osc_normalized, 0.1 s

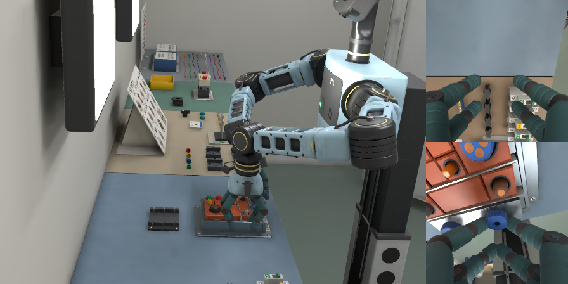R 281 -24 960, -39 12 -91, -30 -95 0, 16, tips 18 -16 130, 19 17 130, -19 5 129, -19 -5 130. L 382 295 1052, 0 0 -100, -100 1 0, 37, tips 19 27 131, 19 -26 131, -19 -27 131, -19 26 131. Base. Camera 567 1490 1722, -8 -93 -36, -100 6 6

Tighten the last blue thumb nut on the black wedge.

[0.001, 0.004, 0.000, 0.000, 0.000, -0.107, 0.97, 0.000, 0.000, 0.000, 0.000, 0.000, 0.000, 0.000, 0.000, 0.000, 0.000, 0.000, 0.000, 0.000, 0.000, 0.000, 0.000, 0.000, 0.000, 0.33, 0.000, 0.000, 0.000, 0.000, 0.000, 0.000, 0.000, 0.000, 0.000, 0.000, 0.000, 0.000, 0.000, 0.000, 0.000]
